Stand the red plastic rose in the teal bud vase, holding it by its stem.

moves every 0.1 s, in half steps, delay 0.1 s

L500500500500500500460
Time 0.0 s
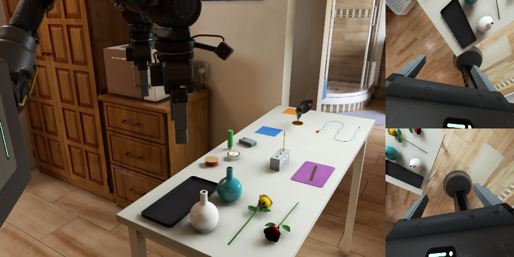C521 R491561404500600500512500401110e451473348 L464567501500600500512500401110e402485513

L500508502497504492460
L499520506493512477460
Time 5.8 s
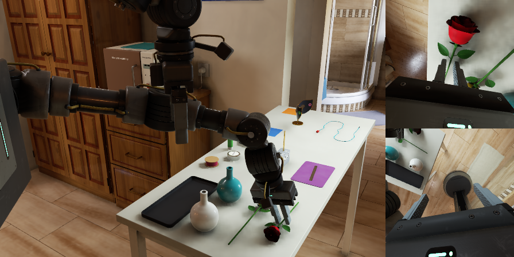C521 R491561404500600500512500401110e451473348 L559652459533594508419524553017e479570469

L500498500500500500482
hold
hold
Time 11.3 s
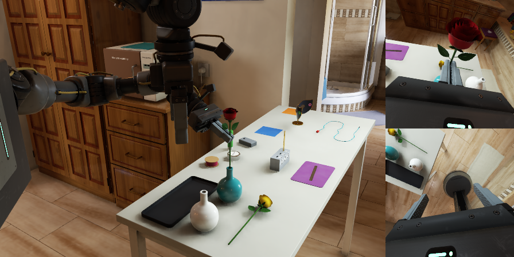C521 R491561404500600500512500401110e451473348 L525606492567547443435499424003e415576532

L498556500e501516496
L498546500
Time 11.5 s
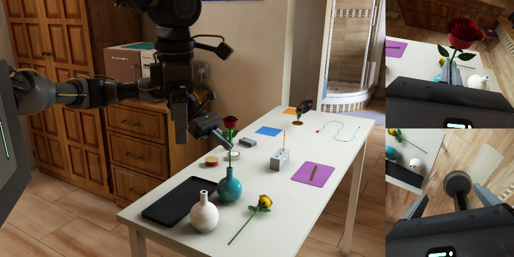C521 R491561404500600500512500401110e451473348 L525613492567547443435500424003e415577532

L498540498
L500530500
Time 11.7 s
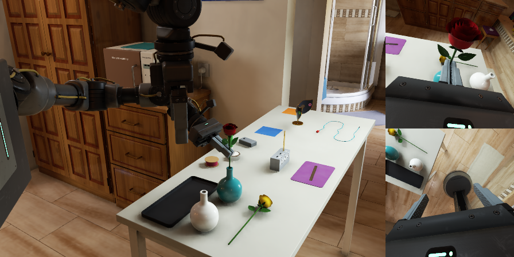C521 R491561404500600500512500401110e451473348 L525617492567547443435500424003e415579531

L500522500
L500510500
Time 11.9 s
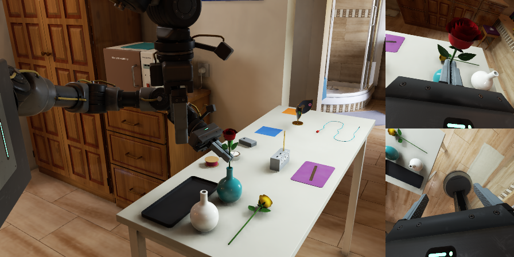C521 R491561404500600500512500401110e451473348 L525620492567547443435500424003e415581531

hold
hold
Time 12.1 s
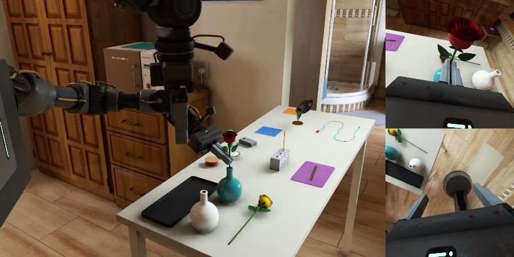C521 R491561404500600500512500401110e451473348 L525621492567547443435500424003e415581531

L500500500500500500527
hold
hold
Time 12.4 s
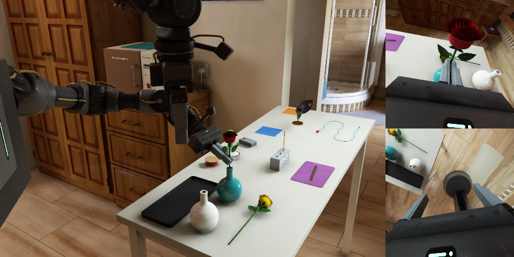C521 R491561404500600500512500401110e451473348 L525621492567547443435500424004e415581531

hold
hold
